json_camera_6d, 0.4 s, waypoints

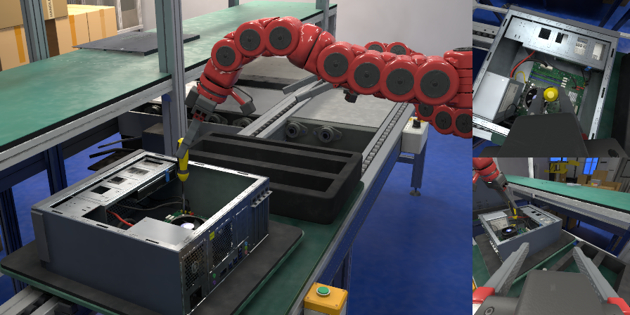R 149 -165 1421, -90 41 -13, -28 -33 90, 80. L -113 -17 1171, -45 80 40, 11 -39 91, 23. Camera 1518, -1 -92 -38
{"right": {"position": [0.149, -0.165, 1.421], "rotation": [-0.329, -0.851, -0.409, -0.281, -0.326, 0.903], "gripper": 0.080}, "left": {"position": [-0.113, -0.017, 1.171], "rotation": [-0.887, -0.454, -0.086, 0.114, -0.395, 0.912], "gripper": 0.023}}

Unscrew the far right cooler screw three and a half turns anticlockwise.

{"right": {"position": [0.149, -0.165, 1.421], "rotation": [-0.329, -0.851, -0.410, -0.280, -0.327, 0.902], "gripper": 0.080}, "left": {"position": [-0.112, -0.017, 1.169], "rotation": [-0.470, -0.717, 0.515, 0.842, -0.190, 0.504], "gripper": 0.000}}
